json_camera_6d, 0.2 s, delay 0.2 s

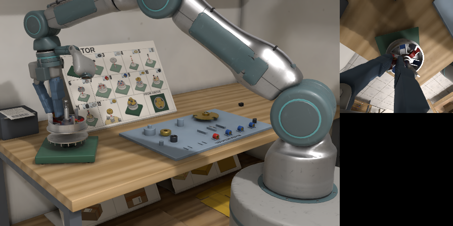R -320 -3 1194, 10 97 24, 91 1 -41, 11. Base. Camera 460, 1 -96 -28
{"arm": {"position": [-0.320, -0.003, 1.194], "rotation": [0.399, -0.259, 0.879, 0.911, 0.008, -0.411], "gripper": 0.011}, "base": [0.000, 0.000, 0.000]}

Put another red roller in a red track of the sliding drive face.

{"arm": {"position": [-0.318, 0.008, 1.196], "rotation": [0.399, -0.259, 0.880, 0.911, 0.008, -0.411], "gripper": 0.009}, "base": [0.000, 0.000, 0.000]}
